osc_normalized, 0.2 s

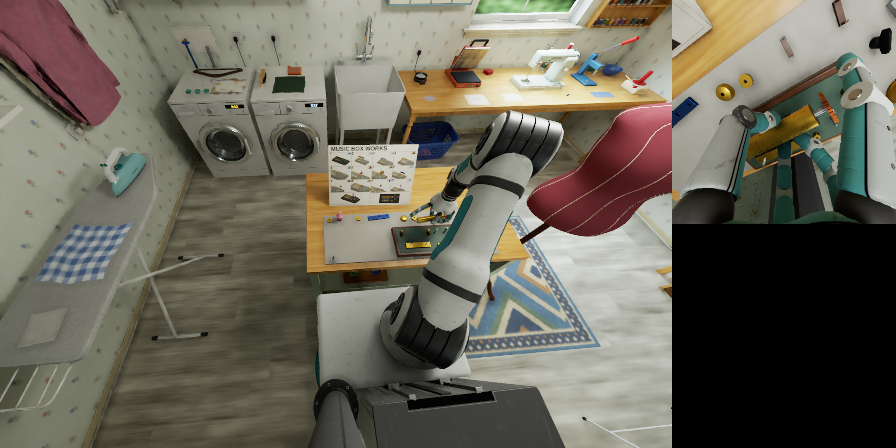R 517 -294 123, 0 -1 -100, -100 -8 0, 24, tips 0 -21 147, 90 -29 145, 11 16 146, -11 16 146, -91 -30 145. Base. Camera 3 194 941, 53 -5 -84, -9 -100 1

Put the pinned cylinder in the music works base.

[-0.116, 0.206, -0.043, 0.002, -0.002, -0.094, 0.89, 0.000, 0.000, 0.000, 0.000, 0.000, 0.000, 0.007, -0.004, -0.001, 0.000, 0.000, 0.000, 0.000, 0.000, 0.000, 0.000, 0.000, 0.000]
